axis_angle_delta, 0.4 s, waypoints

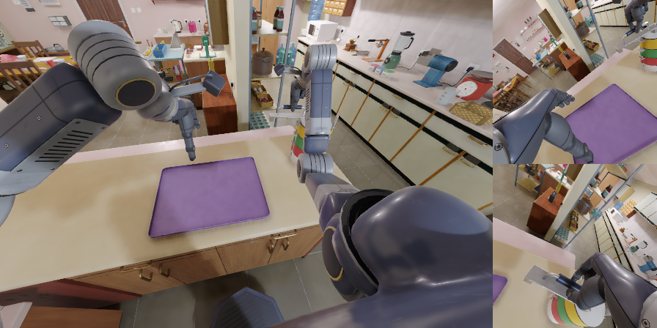R 589 -486 349, 4 -2 -100, 87 -50 5, 4, tips 15 32 124, 17 57 125, 7 45 63, -10 43 56, -22 42 51. L 466 -63 417, 3 -7 -100, -95 32 -5, 96, tips 15 12 123, 21 -106 124, 4 -106 125, -13 -107 122, -28 -104 102. Base. Camera 107 -37 681, 61 -30 -73, -44 -90 0

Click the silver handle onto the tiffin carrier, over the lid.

right position: -1.9 -9.1 2.5; rotation: 0.01 -0.09 -1.00 3.7; gripper: 0.0; thumb: 0.3 1.7 -0.5; index: 0.2 -1.6 -0.7; middle: 0.0 -0.1 0.1; ring: 0.0 0.1 0.0; little: 0.0 0.0 0.0
left position: 0.0 0.1 0.0
